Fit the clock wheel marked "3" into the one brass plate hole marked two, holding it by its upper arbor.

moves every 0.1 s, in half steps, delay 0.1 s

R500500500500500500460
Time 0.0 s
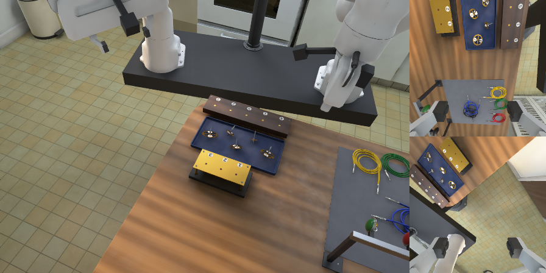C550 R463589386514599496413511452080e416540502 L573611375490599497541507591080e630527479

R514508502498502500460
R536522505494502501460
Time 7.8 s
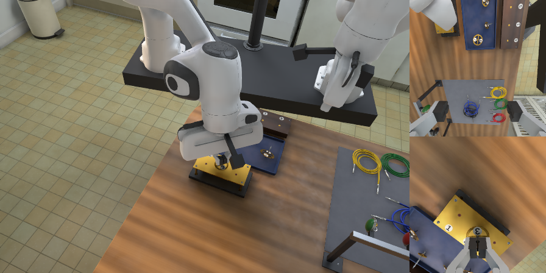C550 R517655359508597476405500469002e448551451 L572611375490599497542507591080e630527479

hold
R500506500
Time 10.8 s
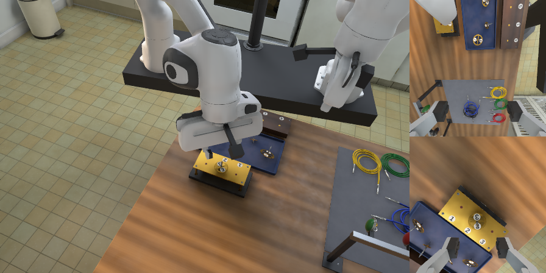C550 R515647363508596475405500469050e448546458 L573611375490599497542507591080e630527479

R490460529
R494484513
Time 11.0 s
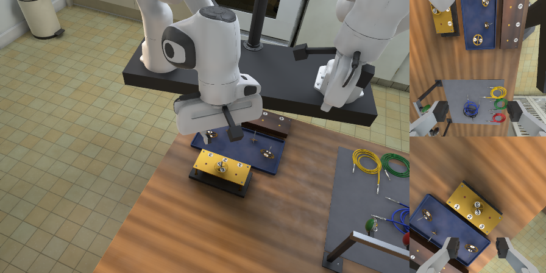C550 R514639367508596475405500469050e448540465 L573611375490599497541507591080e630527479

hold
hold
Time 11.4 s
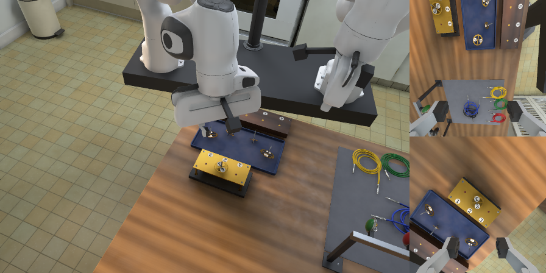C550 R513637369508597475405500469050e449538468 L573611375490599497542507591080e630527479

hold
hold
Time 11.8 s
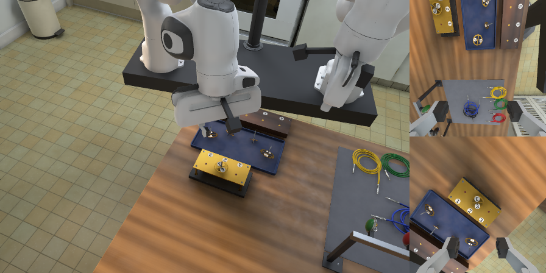C550 R513637369508597475405500469050e449538468 L573611375490599497542507591080e630527479

hold
hold
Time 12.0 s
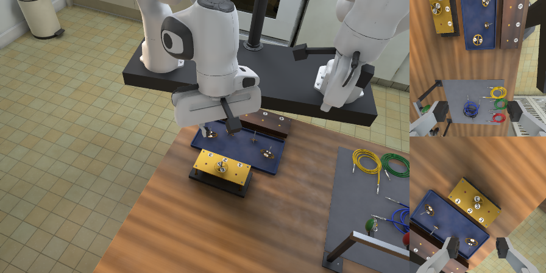C550 R513637369508597475405500469050e449538468 L573611375490599497542507591080e630527479

done
